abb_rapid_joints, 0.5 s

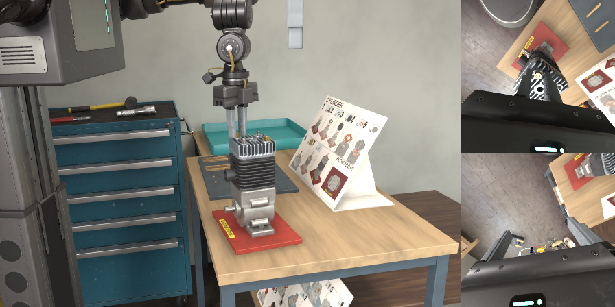R joints 128 25 -128 83 -75 36 141, 585 -293 497, 0 0 -100, 0 100 0, 110. L joints 95 6 -109 105 -71 0 145, 453 52 264, 1 0 -100, 67 74 1, 23. Torso joints 915. Base. Camera 567 -980 518, -12 95 -29, 99 12 -4
T_ROB_R: MoveAbsJ [127.6,25.3,-128.2,82.7,-74.7,35.7,140.8], vmax, fine, tool0;
T_ROB_R: g_MoveTo 110.0;
T_ROB_L: MoveAbsJ [95.4,6.3,-109.1,104.7,-71.0,0.3,145.2], vmax, fine, tool0;
T_ROB_L: g_MoveTo 23.2;
Set_torso [915.4];
Set_base [0.0,0.0,0.0];

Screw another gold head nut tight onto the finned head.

T_ROB_R: MoveAbsJ [127.5,25.3,-128.2,82.7,-74.7,35.6,140.8], vmax, fine, tool0;
T_ROB_L: MoveAbsJ [95.6,6.2,-109.7,104.6,-70.4,0.5,142.2], vmax, fine, tool0;
T_ROB_L: g_MoveTo 9.2;
Set_base [0.2,0.0,0.0];
